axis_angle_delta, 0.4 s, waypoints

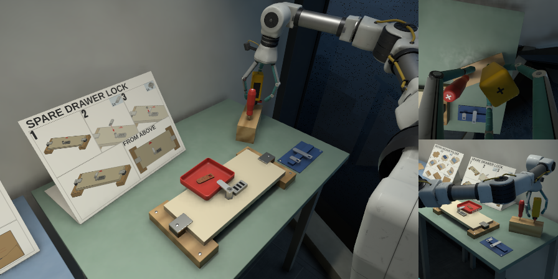R 630 -423 142, 11 -1 -99, -38 -93 -3, 76, tips 0 -42 199, 44 23 199, -34 23 199. Base. Camera 83 406 625, 56 -59 -58, -71 -71 3

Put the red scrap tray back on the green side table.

position: 0.2 -0.1 0.0; rotation: -0.31 0.95 0.01 1.0; gripper: 7.2; thumb: 0.0 0.0 0.0; index: -0.7 -0.1 0.0; middle: -0.2 -0.2 0.1
base: 0.0 0.0 0.0
